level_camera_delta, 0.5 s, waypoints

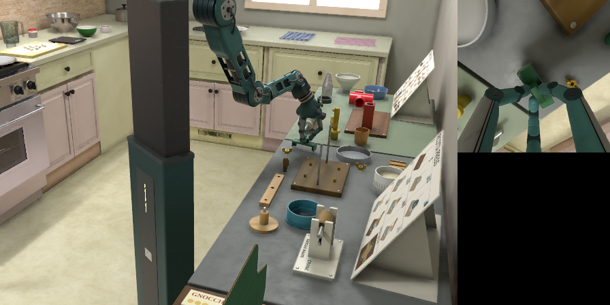R 327 743 1878, 0 100 0, -100 0 8, 14, tips 0 -14 150, 15 9 151, -12 7 149. Base. Camera 1658, 1 40 92, 100 -2 0

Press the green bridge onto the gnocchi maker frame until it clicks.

R480430450500518501487t500518490i472484481m522487484
